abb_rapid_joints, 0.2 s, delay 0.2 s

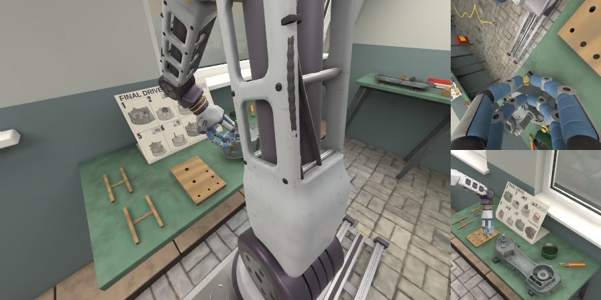R joints 6 14 121 -32 71 -31, 645 -165 156, -39 -47 -80, 61 52 -60, 10, tips 18 -11 146, 18 14 147, -18 8 146, -18 -5 146. Torso joints 328. Base. Head -39 40. Camera 303 136 490, 59 -48 -64, -63 -77 0
MoveAbsJ [6.3,13.8,120.6,-32.3,71.3,-31.4], vmax, fine, tool0;
g_MoveTo 9.6;
Set_thumb [17.8,-11.4,146.3];
Set_index [18.4,14.2,146.7];
Set_middle [-18.4,7.8,146.0];
Set_ring [-18.4,-5.0,146.3];
Set_torso [328.2];
Set_base [0.0,0.0,0.0];
Set_head [-39.3,40.1];

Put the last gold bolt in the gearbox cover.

MoveAbsJ [5.2,15.1,119.3,-35.1,70.6,-66.2], vmax, fine, tool0;
g_MoveTo 0.0;
Set_thumb [17.8,-8.2,145.0];
Set_index [19.9,9.0,144.5];
Set_middle [-18.4,3.5,144.7];
Set_ring [-18.4,-0.8,144.5];
Set_base [0.1,-0.1,0.0];
